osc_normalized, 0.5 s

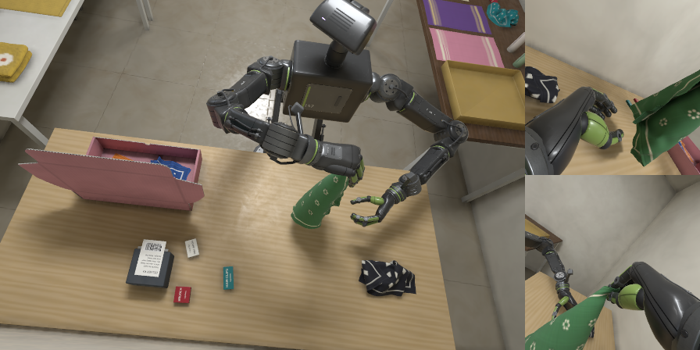R 499 2 459, 3 54 -84, 4 84 54, 0, tips 13 47 124, 23 52 126, 3 45 124, -13 47 122, -28 49 109. L 488 129 164, -1 -97 -24, -100 1 1, 33, tips 15 -23 124, 21 -70 125, 4 -71 125, -12 -71 122, -28 -73 109. Base. Camera 835 -256 1082, -43 5 -90, -8 99 10

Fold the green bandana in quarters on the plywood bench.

[0.000, 0.000, 0.000, 0.000, 0.000, 0.000, 1.00, 0.000, 0.000, 0.000, 0.000, 0.000, 0.000, 0.000, 0.000, 0.000, 0.000, 0.000, 0.000, 0.000, 0.000, 0.000, 0.000, 0.000, 0.000, 0.000, 0.000, 0.000, 0.32, 0.000, 0.000, 0.000, 0.000, 0.000, 0.000, 0.000, 0.000, 0.000, 0.000, 0.000, 0.000, 0.000, 0.000, 0.000, 0.000, 0.000, 0.000]
